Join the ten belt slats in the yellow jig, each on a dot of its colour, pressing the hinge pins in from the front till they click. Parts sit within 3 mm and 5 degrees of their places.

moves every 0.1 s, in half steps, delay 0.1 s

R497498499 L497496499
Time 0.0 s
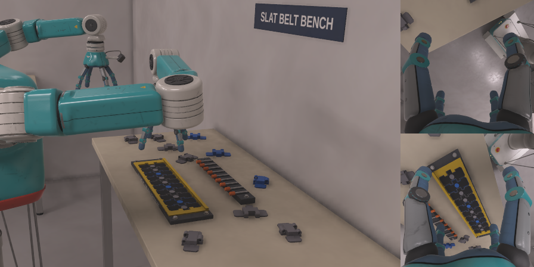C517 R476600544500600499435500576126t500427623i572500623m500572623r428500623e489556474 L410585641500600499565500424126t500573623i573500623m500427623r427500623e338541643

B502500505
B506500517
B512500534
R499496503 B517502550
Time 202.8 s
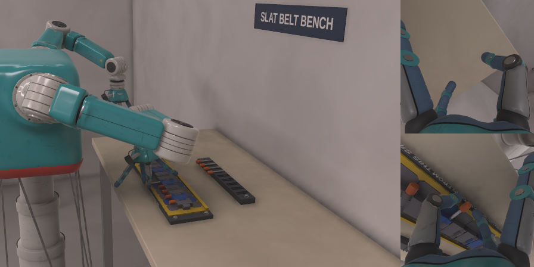C517 R460645579506600502464500593028t500479623i593500611m500521624r404500609e485589512 L418626694500600500406500465062t500537623i597500608m500462623r404500608e355545717

R482496483497504499500
R489494478495510497500i502500498
R497494478492514496500
R502494480492514496500i502500498
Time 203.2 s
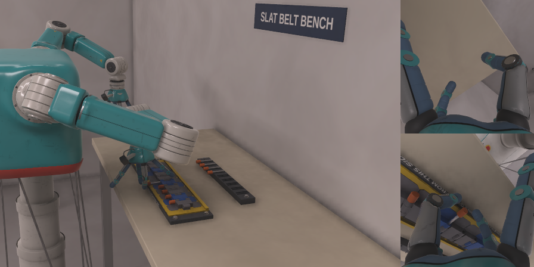C517 R457645576507600500467502594028t500479623i594500611m500521624r405500610e485589511 L418626694500600500406500465062t500537623i597500608m500462623r404500608e355545717

R508494487495512497500
R514496498497506499500
R521498506
R524498509i502500498
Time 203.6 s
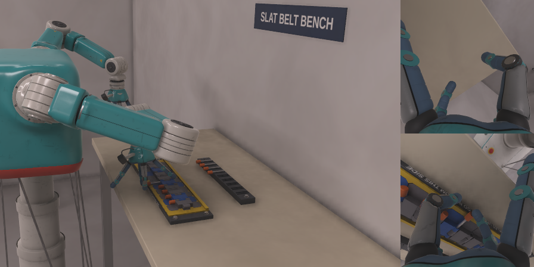C517 R459644573508600495475507597028t500479623i593500611m500521624r405500610e486588511 L418626694500600500406500465062t500537623i597500608m500462623r404500608e355545717

R528498510
R535496512
R536498514i502500498
R545496515m500501500
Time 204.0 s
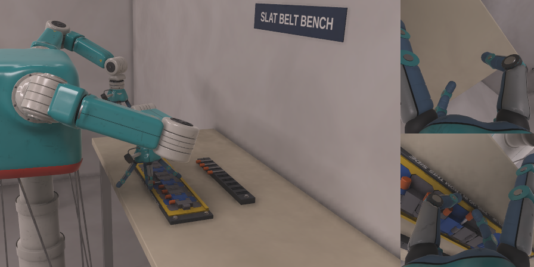C517 R463645575507600495473507596027t500479623i592500612m500520623r405500610e486587511 L418626694500600500406500465062t500537623i597500608m500462623r404500608e355545717

R539498511i502500498
R523498507i502500498
R518498505
hold
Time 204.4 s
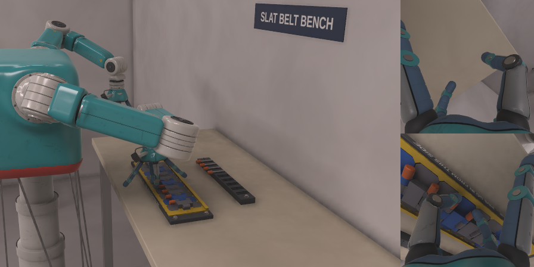C517 R467644577507600495473507596027t500479623i591500613m500520623r405500610e486587511 L418626694500600500406500465062t500537623i597500608m500462623r404500608e355545717

Ri504500497m500502501
R511496501
R496494495
R492490494i503500497
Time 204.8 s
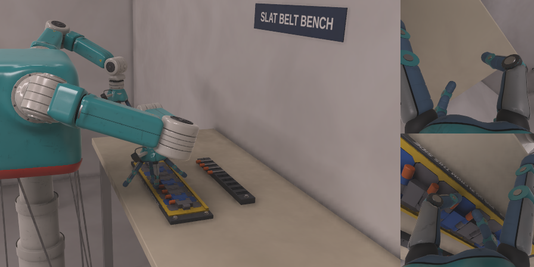C517 R467644577507600495473507596028t500479623i592500612m500520623r405500610e486587511 L418626694500600500406500465062t500537623i597500608m500462623r404500608e355545717

R492482496i503500497
R499472503i503500497
R512466511m500499500
R535470525504498501500
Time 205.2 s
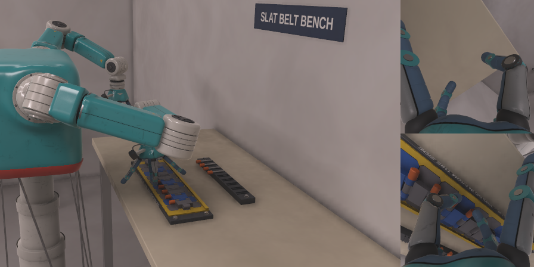C517 R466641576508600495475507597029t500479623i593500612m500522623r405500610e487585511 L418626694500600500406500465062t500537623i597500608m500462623r404500608e355545717

R556480539507496502500
R572488549511496503500
R576494556514494504500
R580496557514494504500
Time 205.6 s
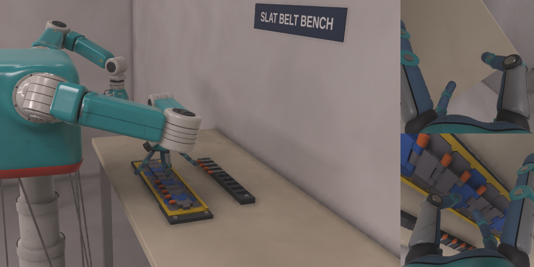C517 R479637585507600502472500596028t500479623i593500611m500521623r405500610e487582514 L418626694500600500406500465062t500537623i597500608m500462623r404500608e355545717

R582498556514492504500
R580498557514492504500
R580498557514494504500
R573504553513496502500
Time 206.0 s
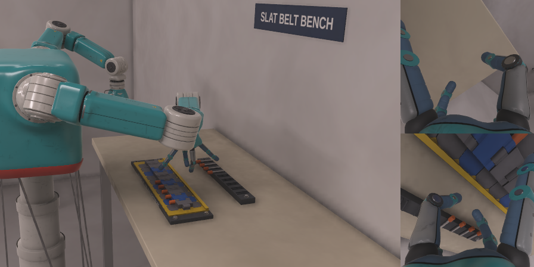C517 R495637596503599510468491594028t500479623i593500611m500521623r405500610e487582519 L418626694500600500406500465062t500537623i597500608m500462623r404500608e355545717

R559514542509496501500
R542520527506498500500
R521520514
R506514505502500499500
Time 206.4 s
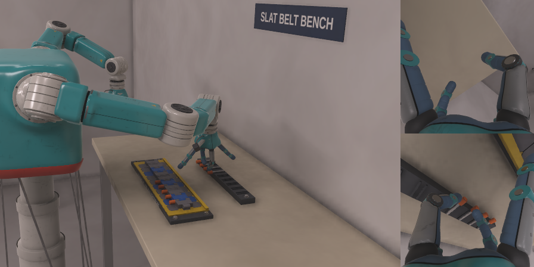C517 R508640606500598517465484592028t500479623i593500611m500521623r405500610e485583528 L418626694500600500406500465062t500537623i597500608m500462623r404500608e355545717

R500506500
hold
hold
hold
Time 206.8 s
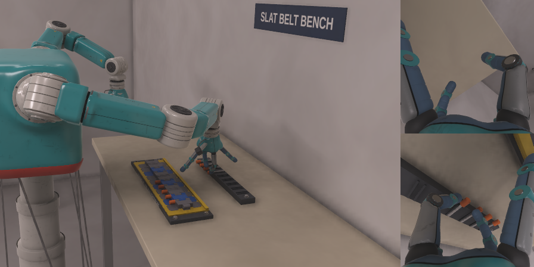C517 R509642606500598518465483592028t500479623i593500611m500521623r405500610e484584529 L418626694500600500406500465062t500537623i597500608m500462623r404500608e355545717

R501508502t500505500m500494500r499500499
R501518504
R501518504t500505500m500494500
R501510502t500505500m500494500
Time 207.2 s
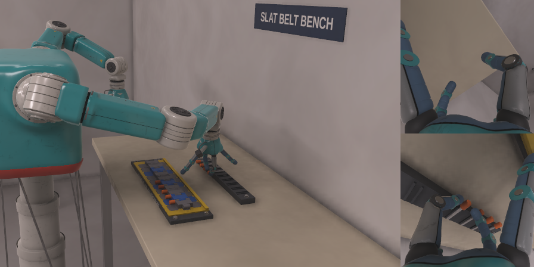C517 R509645607500598518465483592020t500483623i593500611m500516624r405500610e484585530 L418626694500600500406500465062t500537623i597500608m500462623r404500608e355545717

R498504501t500505500m500494500
Rt500505500m500494500
Rt500505500m500493499
Rt500502499m500496498
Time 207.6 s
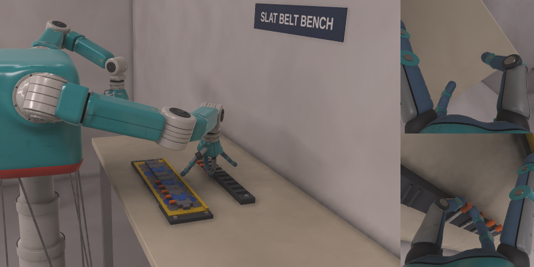C517 R510646607500598518465483592010t500488624i593500611m500511624r405500610e483586531 L418626694500600500406500465062t500537623i597500608m500462623r404500608e355545717

Rt500505497i502500498m500491495r499500499
Rt500508495i499500501m500487492r502500502
Rt500510494i496500503m500486491r505500504
Ri495500504m500486492r506500505
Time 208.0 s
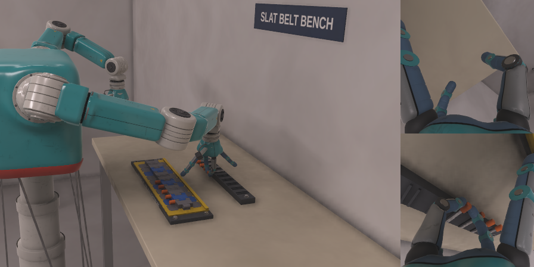C517 R509646607500598518465483592007t500489623i592500612m500509623r407500611e483586531 L418626694500600500406500465062t500537623i597500608m500462623r404500608e355545717

Ri495500504r506500505
R499496498i495500504r505500504
R499492498i497500502
R499488498
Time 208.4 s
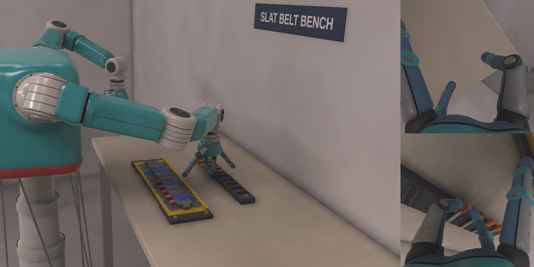C517 R510646607500598518465483592007t500490623i586500617m500509623r413500616e483586530 L418626694500600500406500465062t500537623i597500608m500462623r404500608e355545717

R498480501e504484499
R495472497i498500501r501500500
R481462491
R459458483497500499500i497500502
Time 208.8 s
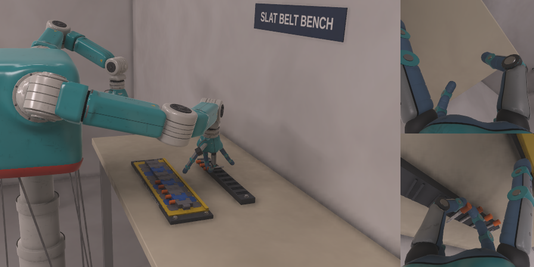C517 R509642607501598518465483592007t500490623i584500618m500509623r416500618e484584530 L418626694500600500406500465062t500537623i597500608m500462623r404500608e355545717

R432466475495500497500i497500502
R408480468493500498500
R398492462491500499500
R396496461491500497500i500500499
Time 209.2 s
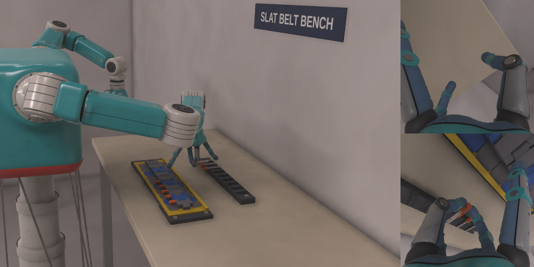C517 R493636601502599514465487593007t500490623i581500620m500509623r419500620e486582523 L418626694500600500406500465062t500537623i597500608m500462623r404500608e355545717

R394498462491500497500
R394498462491500497500i499500500
R394500462491500499500i496500502e499504503
R396502463491500499500
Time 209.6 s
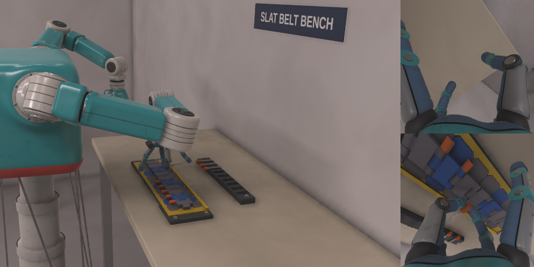C517 R471636593505600508465495594007t500490623i580500620m500509623r419500620e486583519 L418626694500600500406500465062t500537623i597500608m500462623r404500608e355545717

R410510467493500498500
R429520474493500498500
R455526485
R479524492
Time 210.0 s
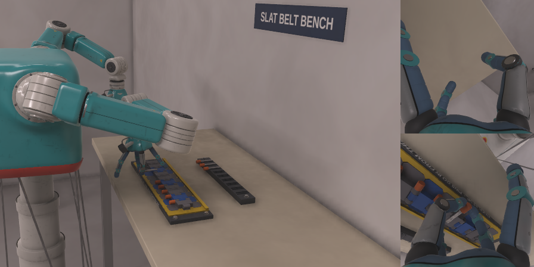C517 R453640587507600503465500594007t500490623i577500621m500509623r419500620e485586522 L418626694500600500406500465062t500537623i597500608m500462623r404500608e355545717

R493514498
hold
hold
hold
Ri506500497r498500499
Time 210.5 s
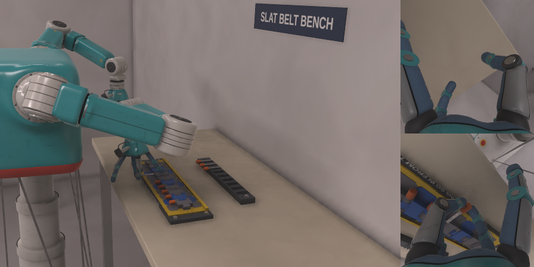C517 R452643586507600502465500594007t500490623i577500621m500509623r419500620e484589523 L418626694500600500406500465062t500537623i597500608m500462623r404500608e355545717

hold
Ri506500497
Ri506500497r498500499
Ri505500497r498500499
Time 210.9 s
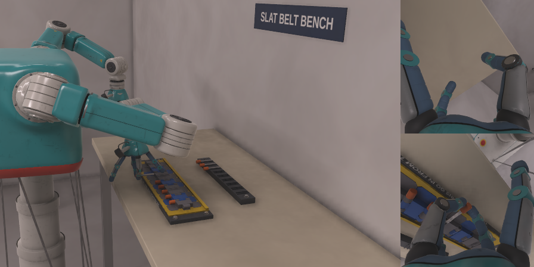C517 R452643586507600502465500594007t500490623i583500619m500509623r418500619e484589523 L418626694500600500406500465062t500537623i597500608m500462623r404500608e355545717

Rr498500499
Ri502500498r498500499
Ri502500498r498500499
hold
hold
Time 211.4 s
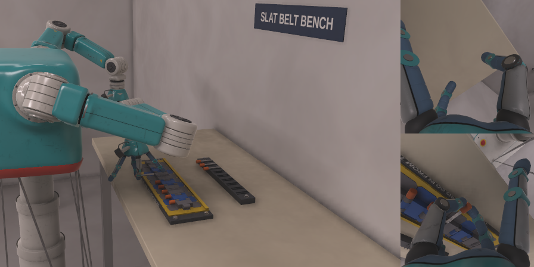C517 R452643586507600502465500594007t500490623i584500618m500509623r416500618e484589523 L418626694500600500406500465062t500537623i597500608m500462623r404500608e355545717

R500508500
R503516501500502500500
R503516501
R503508503
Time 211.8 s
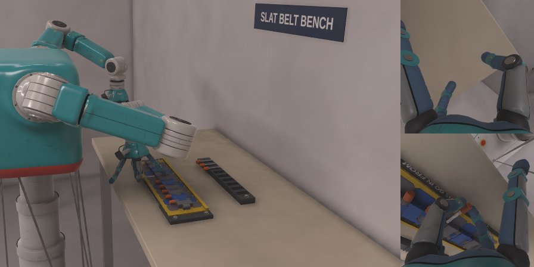C517 R453645587506600502466500594007t500490623i584500618m500509623r415500618e484590522 L418626694500600500406500465062t500537623i597500608m500462623r404500608e355545717

R503502503
R504500501i502500499r498500498
hold
hold
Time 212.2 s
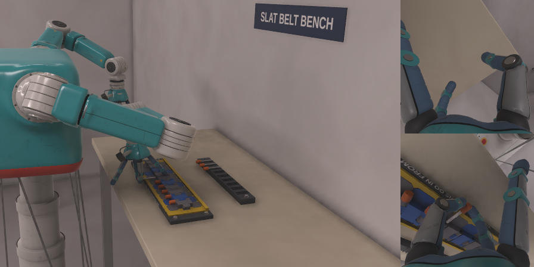C517 R453646587507600503466500594007t500490623i584500618m500509623r414500617e484590522 L418626694500600500406500465062t500537623i597500608m500462623r404500608e355545717

Ri502500499r498500498
Ri502500499r496500497
Rr495500496
R498498501
R501498502
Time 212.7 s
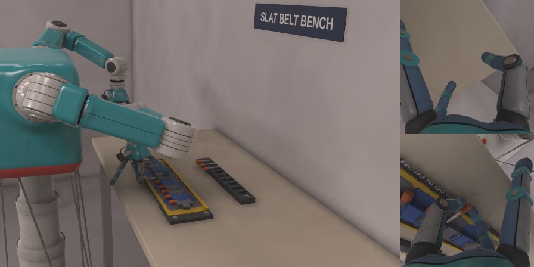C517 R454646587507600502466500594007t500490623i586500617m500509623r410500614e484590522 L418626694500600500406500465062t500537623i597500608m500462623r404500608e355545717

hold
R503498501
R507498502
R509496503
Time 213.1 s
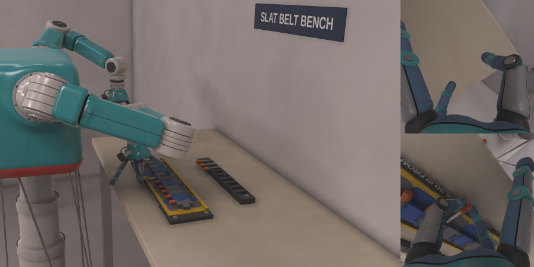C517 R454646587506600502466500594007t500490623i587500616m500509623r408500612e484590522 L418626694500600500406500465062t500537623i597500608m500462623r404500608e355545717

R510496505
R510496505
R507498502
hold
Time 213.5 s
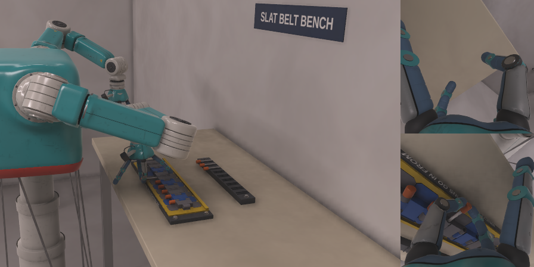C517 R456646588506600502466500594007t500490623i587500616m500509623r408500612e484589522 L418626694500600500406500465062t500537623i597500608m500462623r404500608e355545717

hold
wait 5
Rt500505497i501500499m500492496r497500498
Rt500501500i501500500m500499500r499500500
Rt500499500m500501500r501500501
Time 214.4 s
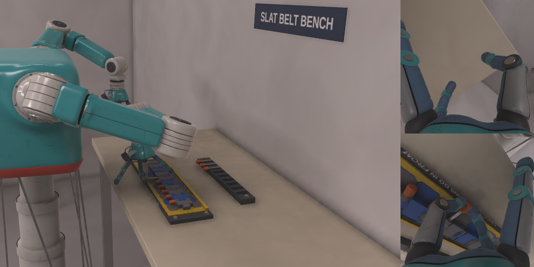C517 R457646588506600502466500594007t500489623i587500616m500510623r406500610e484589522 L418626694500600500406500465062t500537623i597500608m500462623r404500608e355545717

Rt500498500i499500500m500503500r502500501
Rt500496499m500503499
Rt500493499i503500498m500508499r499500499
Rt500493500m500509500r497500498
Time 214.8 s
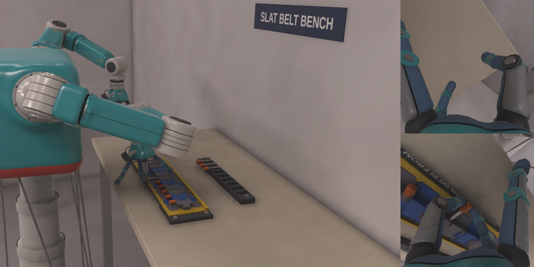C517 R457646588506600502466500594014t500486623i584500618m500513623r408500612e484589522 L418626694500600500406500465062t500537623i597500608m500462623r404500608e355545717

Ri510500493r497500498
Ri506500496r498500498
Rr499500499
R493496498i504500497r499500499
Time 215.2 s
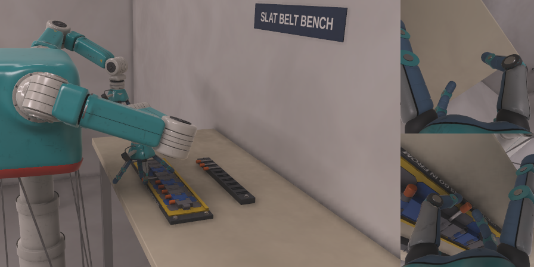C517 R457646588506600502466500594027t500480623i591500613m500521623r405500610e484589522 L418626694500600500406500465062t500537623i597500608m500462623r404500608e355545717

R482496491i505500496
R480496483497502499500
R487494477495508497500
R497492476493512498500
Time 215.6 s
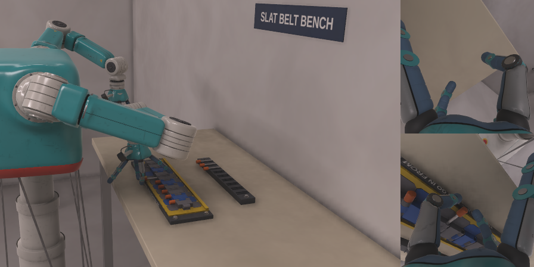C517 R454646586507600501467501594028t500480623i596500609m500521623r404500609e484590522 L418626694500600500406500465062t500537623i597500608m500462623r404500608e355545717

R501490477491512499500
R508492485493510498500
R514494498
R520498504497502499500
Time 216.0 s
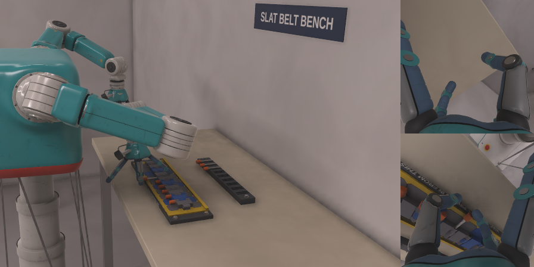C517 R455645582508600496475506597028t500480623i596500609m500521623r404500609e484589521 L418626694500600500406500465062t500537623i597500608m500462623r404500608e355545717

R524498509
R526498511500500500500
R533496513
R536498514
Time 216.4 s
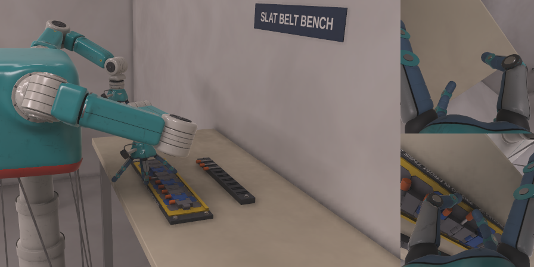C517 R459645584508600495474507596027t500480623i596500609m500520623r404500609e485588521 L418626694500600500406500465062t500537623i597500608m500462623r404500608e355545717

R545498515
R546498515
R528498508
hold
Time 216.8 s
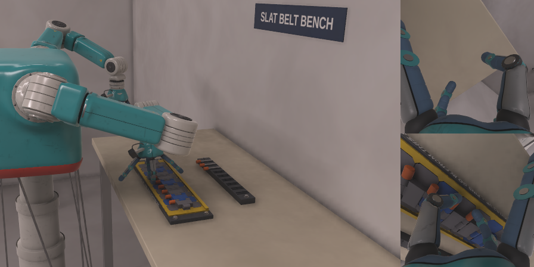C517 R464645586507600495473507596027t500480623i596500609m500520623r404500609e485587521 L418626694500600500406500465062t500537623i597500608m500462623r404500608e355545717

Rm500502501
hold
R511496501
R499494496
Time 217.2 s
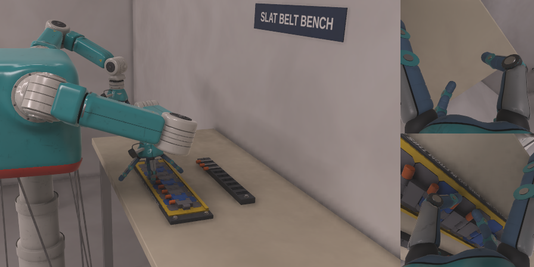C517 R464645586507600495473507596027t500480623i596500609m500520623r404500609e485587521 L418626694500600500406500465062t500537623i597500608m500462623r404500608e355545717

R490490495m500502501
R490484495
R498474501
R514466510502500499500m500499500
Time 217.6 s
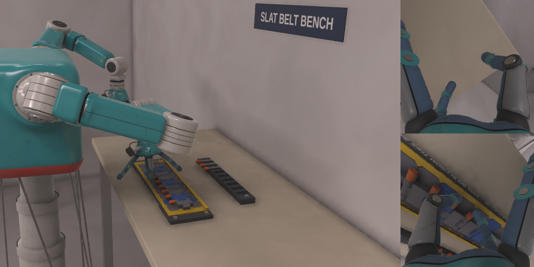C517 R462642585508600495475507597029t500480623i596500609m500522624r404500609e485587521 L418626694500600500406500465062t500537623i597500608m500462623r404500608e355545717

R532468523504498501500
R554478538507496502500
R569488548509496503500
R577494553512494505500
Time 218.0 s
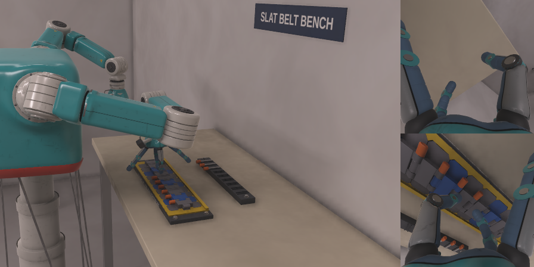C517 R471637591508600499473503596028t500480623i596500609m500521624r404500609e486583522 L418626694500600500406500465062t500537623i597500608m500462623r404500608e355545717

R582496554514494504500
R582496556516494503500
R582498556516492503500
R580498557513492502500
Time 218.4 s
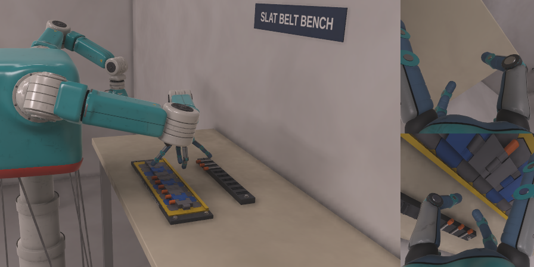C517 R489637603504600509469492595028t500480623i596500609m500521624r404500609e486582525 L418626694500600500406500465062t500537623i597500608m500462623r404500608e355545717

R575504552511494503500
R564512543511496503500
R545518530
R524520516504500499500
